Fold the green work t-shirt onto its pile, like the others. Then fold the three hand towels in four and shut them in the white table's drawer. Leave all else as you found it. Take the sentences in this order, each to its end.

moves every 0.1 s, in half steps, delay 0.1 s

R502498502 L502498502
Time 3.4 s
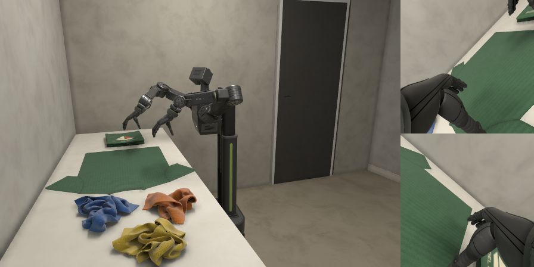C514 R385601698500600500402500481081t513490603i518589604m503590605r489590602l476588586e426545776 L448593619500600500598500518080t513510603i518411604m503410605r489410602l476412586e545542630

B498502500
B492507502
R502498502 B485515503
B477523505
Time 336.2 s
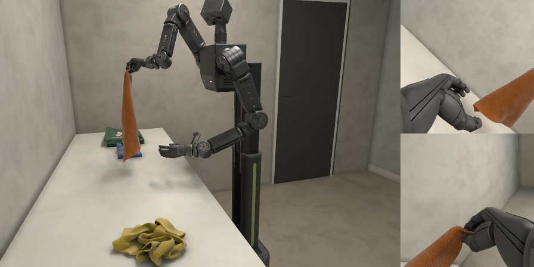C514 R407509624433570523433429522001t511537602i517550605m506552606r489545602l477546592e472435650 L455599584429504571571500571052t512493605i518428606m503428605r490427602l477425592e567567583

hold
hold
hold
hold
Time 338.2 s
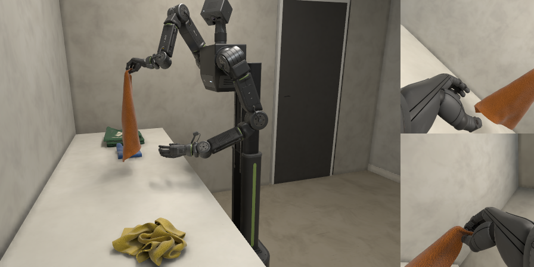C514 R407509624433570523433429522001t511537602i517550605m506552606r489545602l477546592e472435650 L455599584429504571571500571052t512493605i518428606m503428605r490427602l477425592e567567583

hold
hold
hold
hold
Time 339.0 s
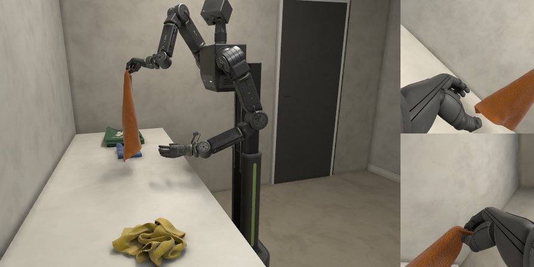C514 R407509624433570523433429522001t511537602i517550605m506552606r489545602l477546592e472435650 L455599584429504571571500571052t512493605i518428606m503428605r490427602l477425592e567567583

hold
hold
hold
hold
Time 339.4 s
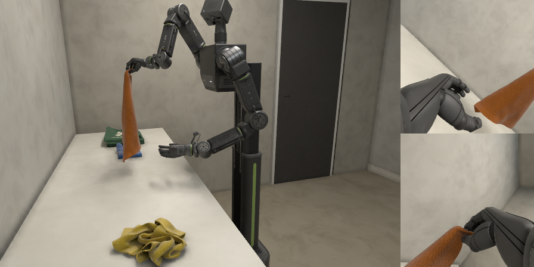C514 R407509624433570523433429522001t511537602i517550605m506552606r489545602l477546592e472435650 L455599584429504571571500571052t512493605i518428606m503428605r490427602l477425592e567567583

hold
hold
hold
hold
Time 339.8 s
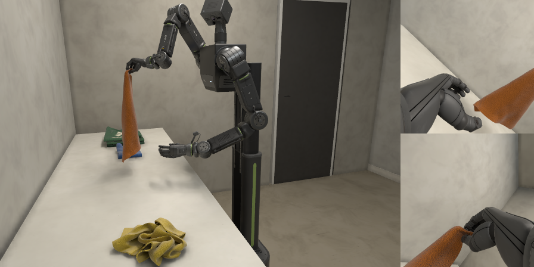C514 R407509624433570523433429522001t511537602i517550605m506552606r489545602l477546592e472435650 L455599584429504571571500571052t512493605i518428606m503428605r490427602l477425592e567567583

hold
hold
hold
hold
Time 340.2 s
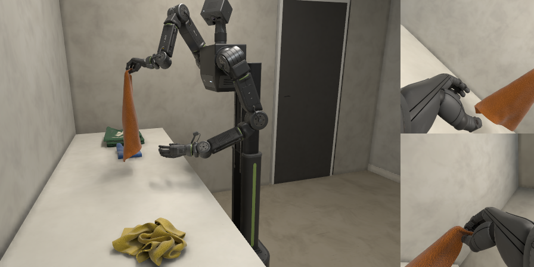C514 R407509624433570523433429522001t511537602i517550605m506552606r489545602l477546592e472435650 L455599584429504571571500571052t512493605i518428606m503428605r490427602l477425592e567567583

hold
hold
hold
hold
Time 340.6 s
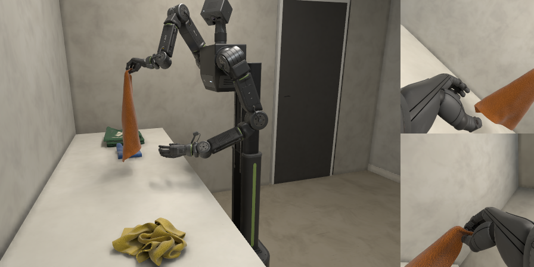C514 R407509624433570523433429522001t511537602i517550605m506552606r489545602l477546592e472435650 L455599584429504571571500571052t512493605i518428606m503428605r490427602l477425592e567567583

hold
hold
hold
hold
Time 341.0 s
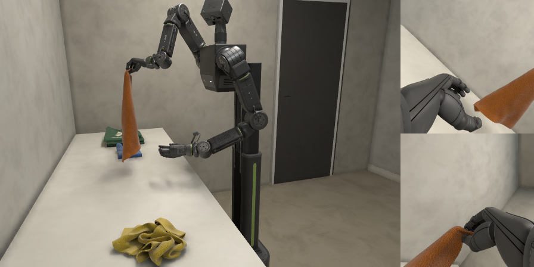C514 R407509624433570523433429522001t511537602i517550605m506552606r489545602l477546592e472435650 L455599584429504571571500571052t512493605i518428606m503428605r490427602l477425592e567567583

hold
hold
hold
hold
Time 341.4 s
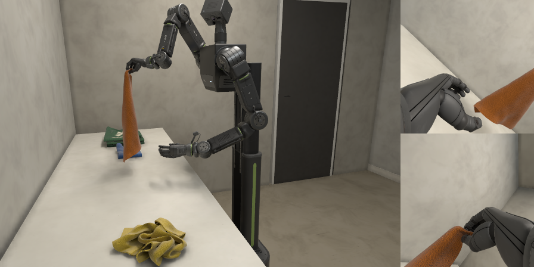C514 R407509624433570523433429522001t511537602i517550605m506552606r489545602l477546592e472435650 L455599584429504571571500571052t512493605i518428606m503428605r490427602l477425592e567567583

hold
hold
hold
hold
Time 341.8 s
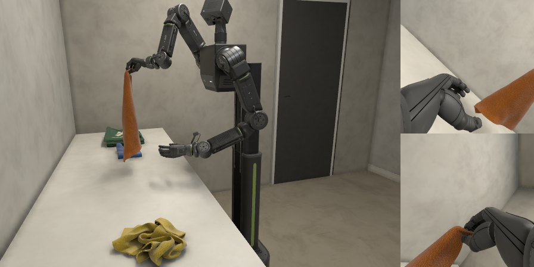C514 R407509624433570523433429522001t511537602i517550605m506552606r489545602l477546592e472435650 L455599584429504571571500571052t512493605i518428606m503428605r490427602l477425592e567567583

hold
hold
hold
hold
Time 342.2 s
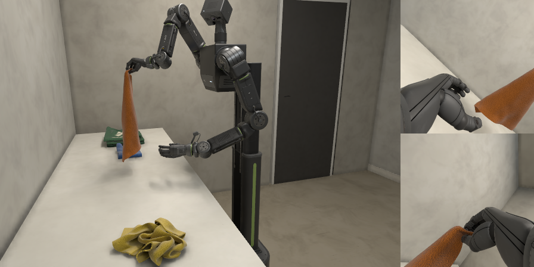C514 R407509624433570523433429522001t511537602i517550605m506552606r489545602l477546592e472435650 L455599584429504571571500571052t512493605i518428606m503428605r490427602l477425592e567567583

R503498504500496498500
R503498506499490496500e492494522
R503498506501484496500e485492538
R503496507501478494500e475492552
R503496507502472491500e474490566
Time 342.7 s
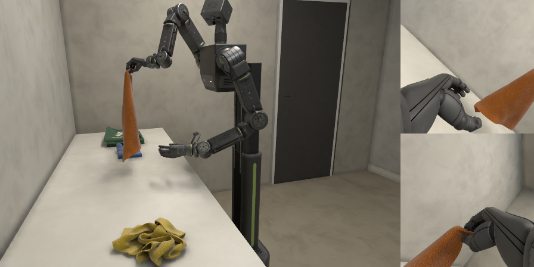C514 R407508624433571520431430519001t511537602i517550605m506552606r489545602l477546592e471434653 L455599584429504571571500571052t512493605i518428606m503428605r490427602l477425592e567567583

R504494509502466491500e479486573
R504494509504460489500e479490583
R505494507504458489500e474494597
R505494507504458489500e468502608
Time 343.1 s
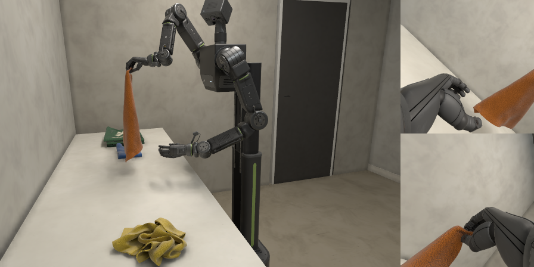C514 R407508625434575507425434502001t512537602i517550605m506552606r489544602l477546592e468432665 L455599584430504571571500571052t512493605i518428606m503428605r490427602l477425592e567567583

R505494507504458489500e467510612
R505494507504458489500e470518618
R505492507504458489500e474526619
R505492507504458487500e478532620
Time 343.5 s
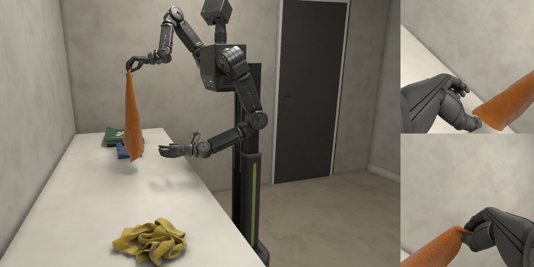C514 R408507625439579494423440481001t512537603i517550605m506552606r489544602l477546592e463433683 L455599584430504571571500571052t512493605i518428606m503428605r490427602l477425592e567567583

R505492507504458489500e482538618
R507492507504458489500e487544611
R507492507507460493500e491546602
R507492505511460496500e496544584
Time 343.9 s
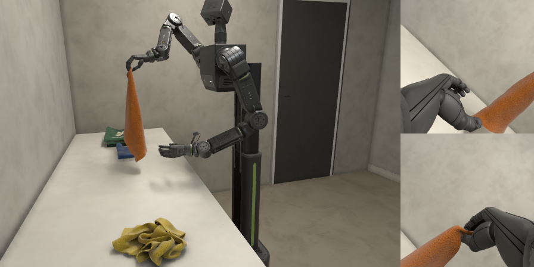C514 R408506626448583483426445461001t513537603i517551605m506552606r489544602l477546592e460439702 L455599584430504571571500571052t512493605i518428606m503428605r490427602l477425592e567567583

R507492503515460501500e499538569
R509490502517460503500e503532558
R509490502519462504500e506528550
R509490502519462504500e508522541
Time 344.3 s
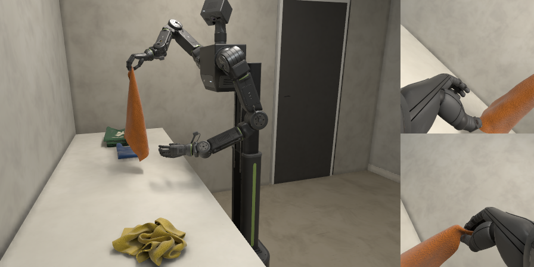C514 R409505626452585479437450441001t514537603i517551605m506551606r489544602l477546592e459445714 L455599584430504571571500571052t512493605i518428606m503428605r490427602l477425592e567567583

R511490502520462506500e508516533
R511490502520462506500e513506524
R511490502520462506500e515496515
R511492502521462504500e520486506
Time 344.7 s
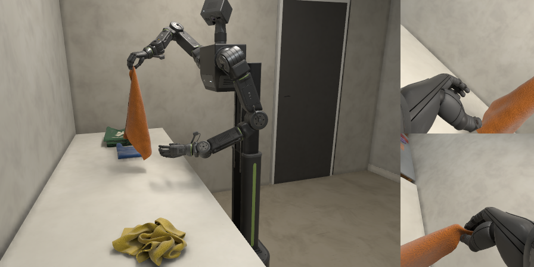C514 R411504627454586479453456423001t514537603i517551605m506551606r489544602l477546592e461448720 L455599584429504571571500571052t512493605i518428606m503428605r490427602l477425592e567567583

R511490502521462504500e520480500
R511490502521462504500e518484499
R511488502520462506500e512490500
R508488500518462507500e503500504
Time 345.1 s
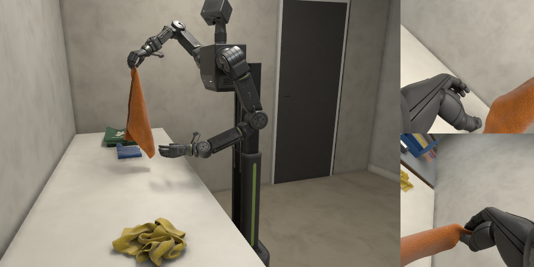C514 R412503627457588480472466410001t515537603i517551605m506550606r489544602l477546592e464446721 L455599584429504571571500571052t512493605i518428606m503428605r490427602l477425592e567567583

R508488500518462507500e485528517
R508490498520462506500e465558529
R510492500518460507500e455578533
R511492504512460512500e460584536
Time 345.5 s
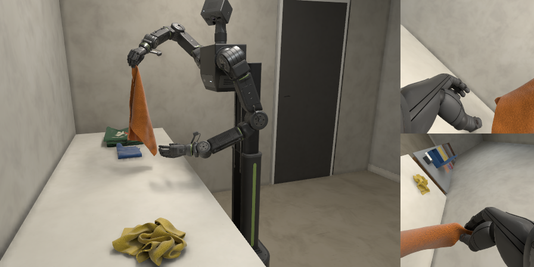C514 R413502627457588480490474404001t516537603i517551605m506550606r489544602l477546592e462449723 L455599584429504571571500571052t512493605i518428606m503428605r490427602l477425592e567567583

R509492506503460516500e470582534
R511492506498462521500e479572530
R509492504496462521500
R509494504496462523500
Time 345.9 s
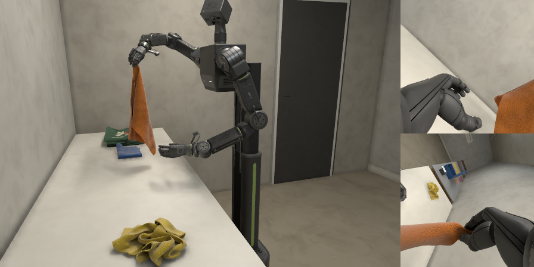C514 R414500628455585473517478404001t516537603i517551605m505550606r489544602l477546592e457462729 L455599584429504571571500571052t512493605i518428606m503428605r490427602l477425592e567567583

R507494503496462523500
R507494503496462523500
R507494503496462521500
R507494503496464521500
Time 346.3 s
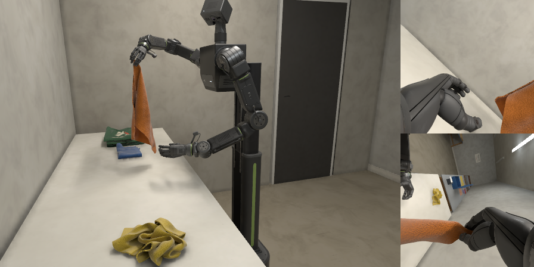C514 R415499628451578461540480410000t517538602i517552605m505550606r489544602l477546592e455471732 L455599584429504571571500571052t512493605i518428606m503428605r490427602l477425592e567567583

R507494503496464523500
R507494503494462523500
R507492503494462523500
R505494503494462522500
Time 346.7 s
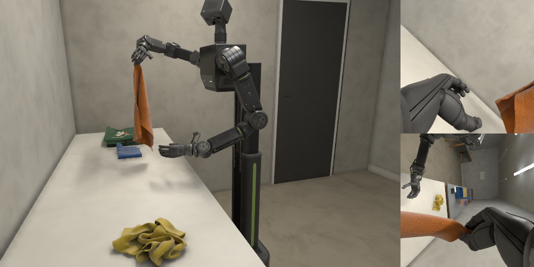C514 R415498628451571449560485422000t517538602i517552605m505549606r489544602l477546592e453477733 L455599584429504571571500571052t512493605i518428606m503428605r490427602l477425592e567567583

R505494503496464521500e491514494
R504494501496464521500
R504494501496464521500
R504494501496468519500
